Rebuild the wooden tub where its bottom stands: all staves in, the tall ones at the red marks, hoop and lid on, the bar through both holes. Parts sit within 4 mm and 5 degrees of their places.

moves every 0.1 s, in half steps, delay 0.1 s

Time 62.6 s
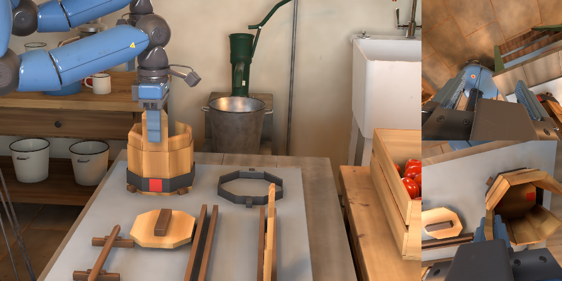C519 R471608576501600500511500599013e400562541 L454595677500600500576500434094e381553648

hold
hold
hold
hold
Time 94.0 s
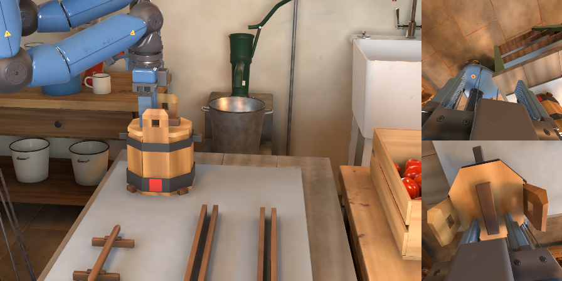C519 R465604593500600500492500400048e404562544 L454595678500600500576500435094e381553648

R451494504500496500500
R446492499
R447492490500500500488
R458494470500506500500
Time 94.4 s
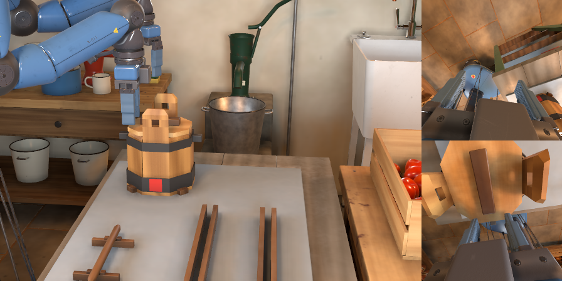C519 R454602593501600500494500400048e398562540 L454595678500600500576500435094e381553648

R474496447500512500500
R496500420500522500500
R513506401500530500500
R526512387500538500500
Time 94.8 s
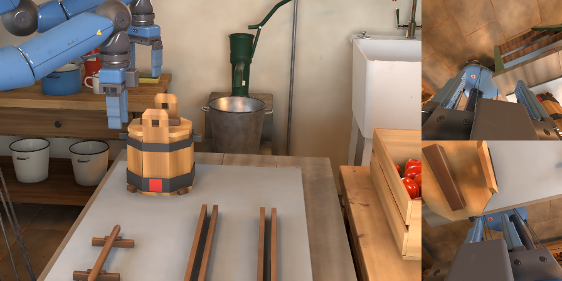C519 R450602579501600500481500402036e389561533 L454595678500600500576500434094e381553648

R534516380500542500500
R540518378498542501500
R540520378498544501500
R540522378498546501500
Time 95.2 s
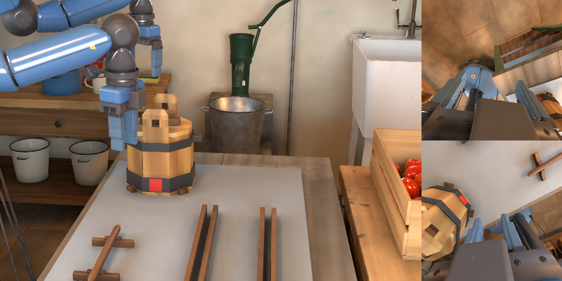C519 R457606553500600501452501412036e381560535 L454595677500600500576500435094e381553648

R536524377498548499500
R523526377496550499500
R510528376496552501500
R493530375498552501500
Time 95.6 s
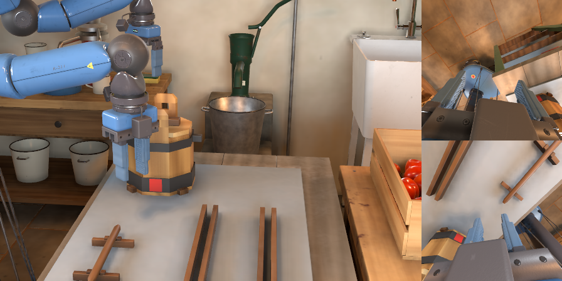C519 R463611527500600501424500435036e385561542 L454595678500600500576500435094e381553648

R481530376498554499500
R470532380498558501500
R466532381498558501500
R465530385498556501500
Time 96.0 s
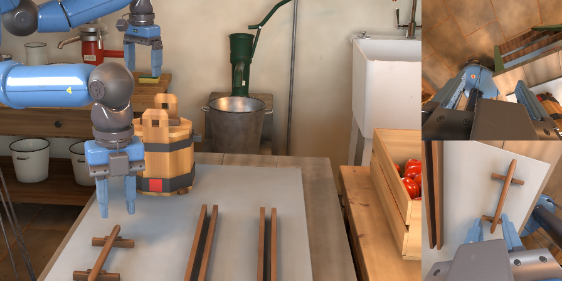C519 R458618500500600501404500472036e391562544 L454595678500600500576500434094e381553648

R466528395498552501500
R475522422498540501500
R484514451498526501500
R493504475498512501500
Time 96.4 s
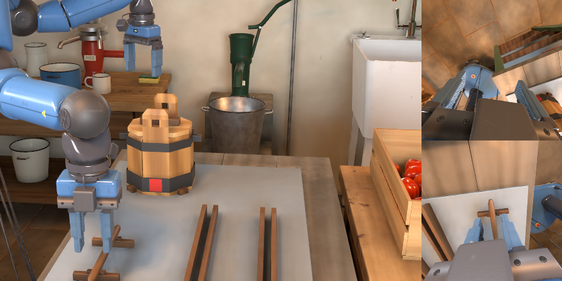C519 R452624481500600501400500506036e397562540 L454595677500600500576500435094e381553648

R498500492498504501500
hold
hold
R500500500
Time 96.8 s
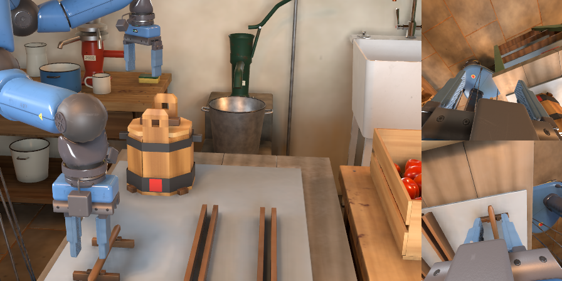C519 R451624479500600500400500509036e398562539 L454595678500600500576500435094e381553648

hold
R500510500
R500526500
R501542498
R501556498
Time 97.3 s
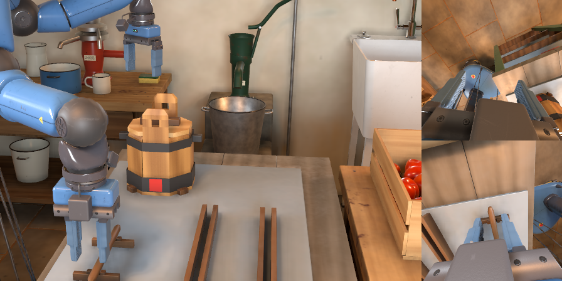C519 R451627479500600500400500509036e398562539 L454595677500600500576500434094e381553648

R502552499500500500464
R500534500
R500514500
R498504501
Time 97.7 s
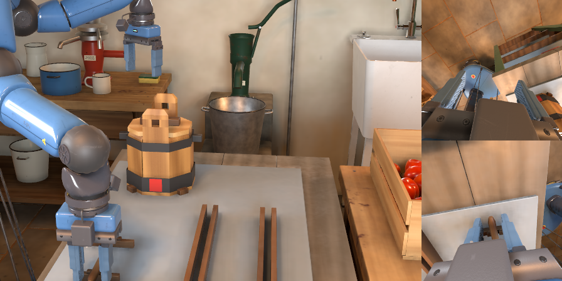C519 R452637479500600500400500509036e400562537 L454595677500600500576500435094e381553648

hold
hold
hold
hold
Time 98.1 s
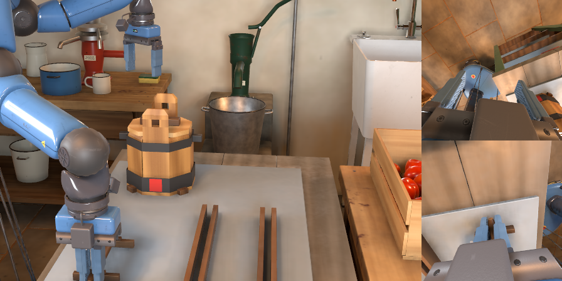C519 R452638479500600500400500509013e400562537 L454595678500600500576500435094e381553648

hold
R500490500
R501478502
R503464512
R508456527
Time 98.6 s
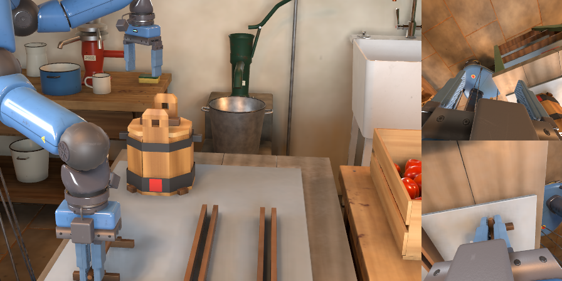C519 R452634480500600500400500509013e399562538 L454595677500600500576500435094e381553648

R516448549
R523444573
R525440588
R528438598
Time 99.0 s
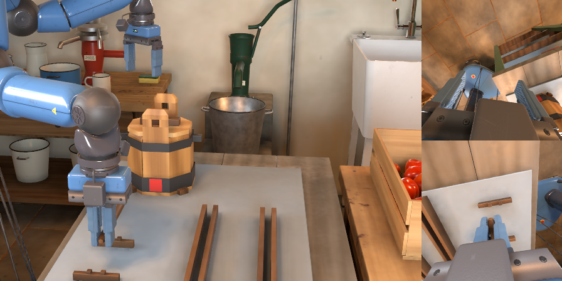C519 R456623492500600500400500509013e395562542 L454595677500600500576500435094e381553648

R529436600
R531436599
R529440594
R526446584
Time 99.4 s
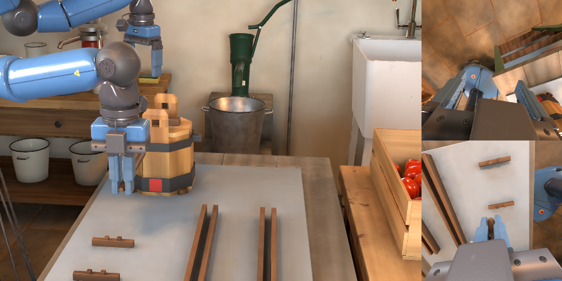C519 R462609514500600499400500509013e389561543 L454595678500600500576500435094e381553648

R520460561
R513474538
R506488519
hold
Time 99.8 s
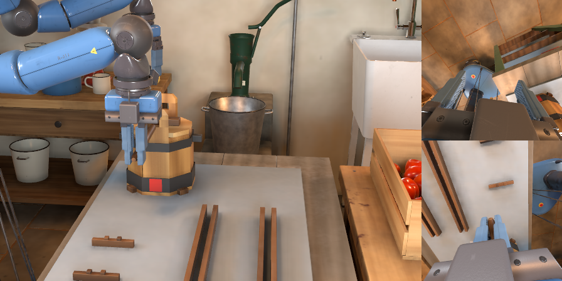C519 R466601525500600500400500509013e390562541 L454595678500600500576500434094e381553648

hold
hold
R500500500
hold
R501500504500498500500
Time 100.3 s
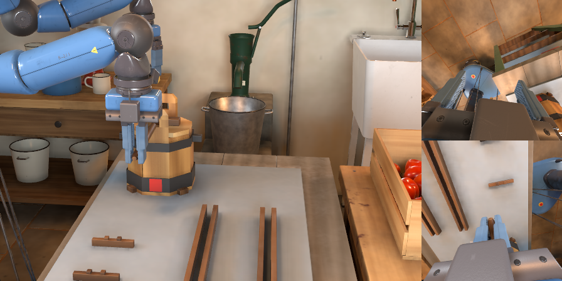C519 R466601526500600500400500509013e390562541 L454595677500600500576500435094e381553648

R502498506
R503498512
R503500518
R501500527
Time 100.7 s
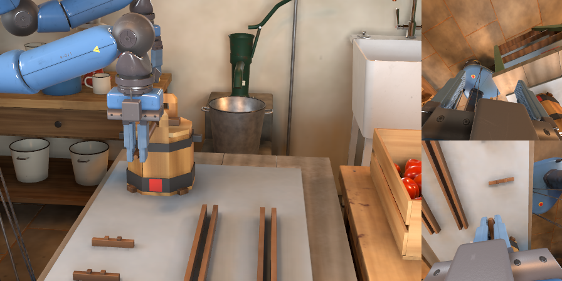C519 R466601528500600500400500508013e390562541 L454595677500600500576500435094e381553648

R501500533
R503498541
R504500549
R506500557
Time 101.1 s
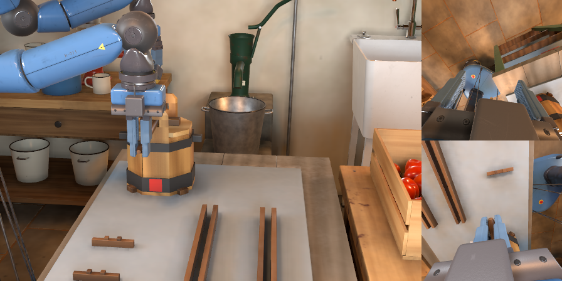C519 R467601535500600500400500508013e390562540 L454595677500600500576500435094e381553648

R504500559
R505498561
R506498559
R505498553
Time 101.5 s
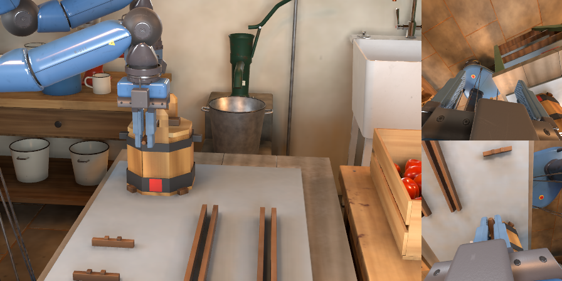C519 R468601549500600500400500508013e391562539 L454595677500600500576500435094e381553648

R504500549
R504500543
R503500539
R502498537
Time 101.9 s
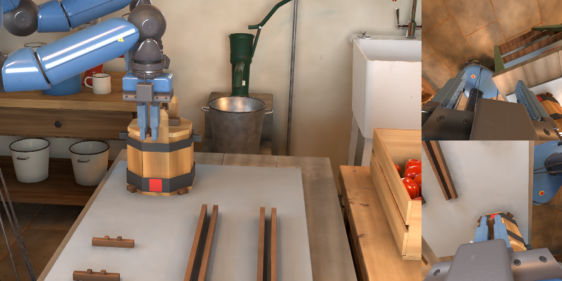C519 R469601559500600500400500508013e394562539 L454595678500600500576500434094e381553648

R504498536
R504500534
R503502532
R501500527
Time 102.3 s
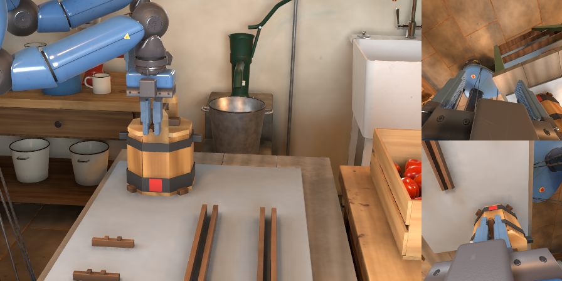C519 R470601567500600500400500509013e397562539 L454595678500600500576500435094e381553648

R502500520
R499500511
hold
R500500500
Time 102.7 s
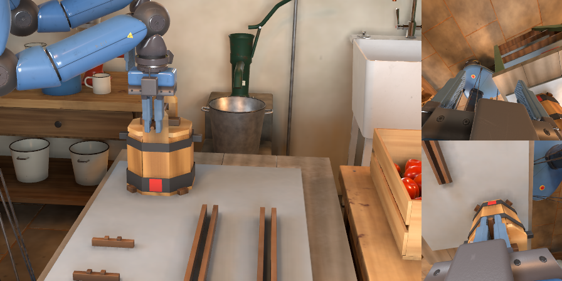C519 R470601570500600500400500509013e399562540 L454595678500600500576500435094e381553648

hold
R500498500500500500523
hold
hold
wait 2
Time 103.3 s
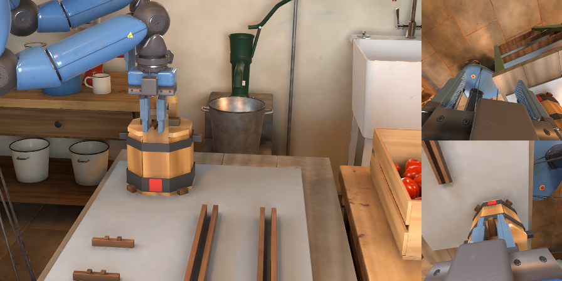C519 R470601570500600500400500509030e399562540 L454595678500600500576500435094e381553648

hold
R499500498
R499500490
R497498476
R494496450
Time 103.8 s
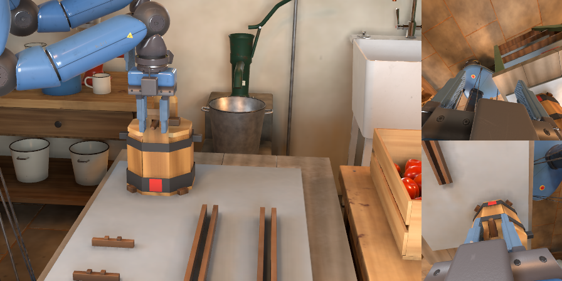C519 R470601570500600500400500509036e399562540 L454595678500600500576500435094e381553648

R491494424
R492490407
R491490405
R495492424
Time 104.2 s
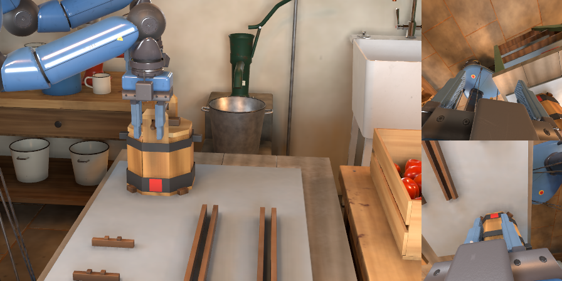C519 R469600555500600501400500509036e393562539 L454595678500600500576500434094e381553648

R497496453
R500498477
hold
hold
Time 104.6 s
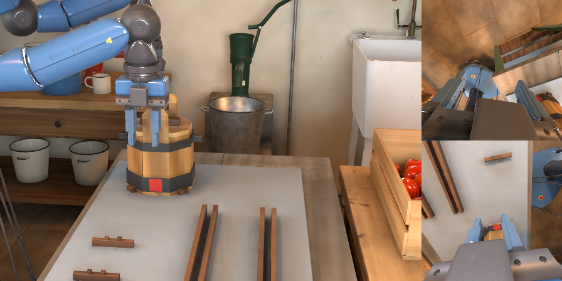C519 R468599543500600501400500509036e391562539 L454595677500600500576500435094e381553648

hold
hold
hold
hold
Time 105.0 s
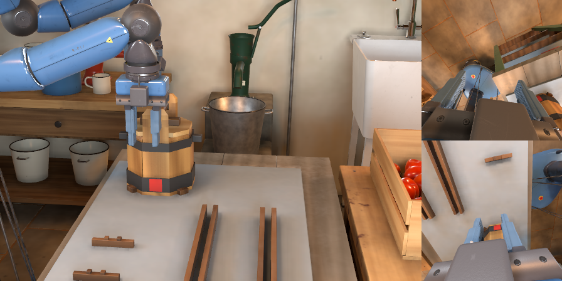C519 R468599543500600500400500509036e391562539 L454595678500600500576500435094e381553648

hold
hold
hold
hold
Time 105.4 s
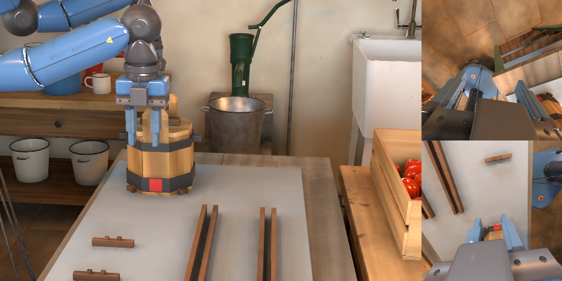C519 R468599543500600500400500509036e391562539 L454595678500600500576500435094e381553648

hold
